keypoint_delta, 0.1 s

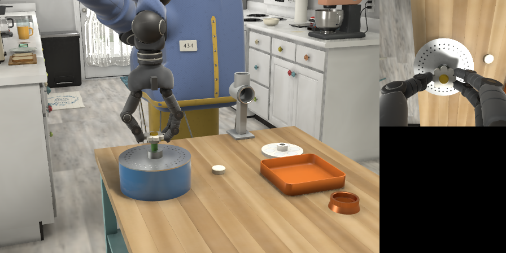R -98 396 1176, 0 100 0, 97 0 26, 44, tips 0 -33 176, 15 33 177, -15 33 178. Camera 538, 0 31 95, 100 1 0

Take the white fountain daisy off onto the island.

R500494501514500504486500496t500529489i500477493m500477493
